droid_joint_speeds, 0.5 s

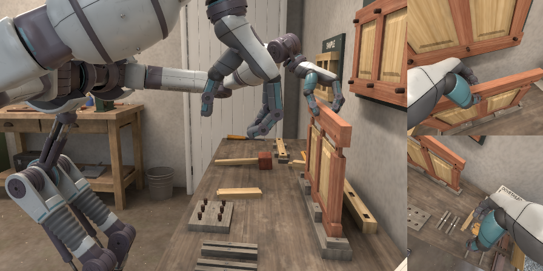R joints 111 73 -58 96 87 -100 22, 659 -502 377, -39 5 -92, 92 2 -39, 70, tips 22 13 153, 33 103 155, 9 104 154. L joints 109 22 -66 83 58 -70 66, 900 -84 330, -1 -42 -91, -100 0 1, 18, tips 21 -41 153, 33 -79 154, 9 -79 154. Torso joints 413. Base. Camera 709 -1045 466, -18 96 -22, 98 18 -2

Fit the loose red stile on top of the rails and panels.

[0.00, 0.00, 0.00, 0.00, 0.00, 0.00, 0.00, 0.41, 0.000, 0.000, 0.000, 0.000, 0.000, 0.000, 0.000, 0.000, 0.000, -0.04, 0.01, 0.00, 0.01, -0.03, 0.04, 0.00, 0.97, 0.000, 0.000, 0.000, 0.000, 0.000, 0.000, 0.000, 0.000, 0.000, 0.000, 0.000, 0.000, 0.000]
